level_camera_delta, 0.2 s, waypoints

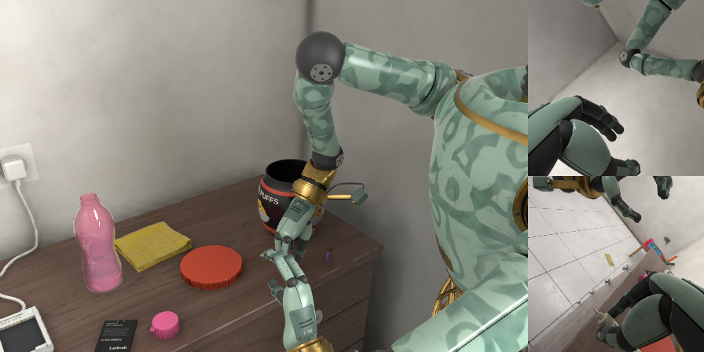R 50 536 701, -1 100 0, -72 -1 -69, 5, tips 13 26 105, 13 51 105, 6 37 56. L 14 445 564, -47 0 88, 1 100 0, 34, tips 12 -16 104, 18 -62 105, 4 -63 105. Camera 599, 0 46 89, 100 0 0

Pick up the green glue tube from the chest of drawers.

R491481495500473500495t501507498i501494498m500500500 L500500500500500500501t500500500i500499500m500500500
